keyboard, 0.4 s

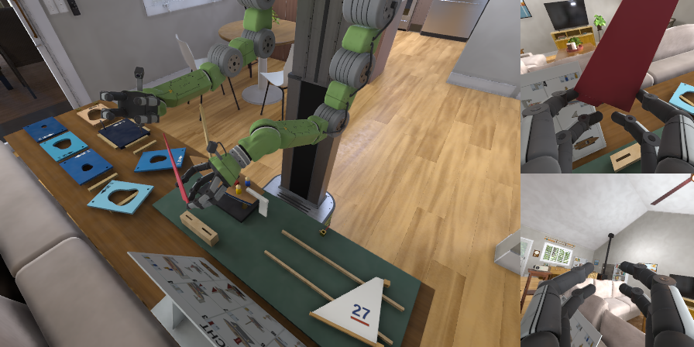R -282 255 457, 20 -43 -88, -97 -21 -11, 37, tips 18 -26 147, 18 27 147, -18 26 146, -18 -26 146. L -183 478 406, -77 36 -53, -51 14 85, 79, tips 19 47 146, 18 -48 146, -18 -14 143, -18 14 143. Base. Camera 1452, 0 70 72, 100 1 0

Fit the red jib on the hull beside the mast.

R> d24 f18 w16 i8 q12 L> a1 f1 x15
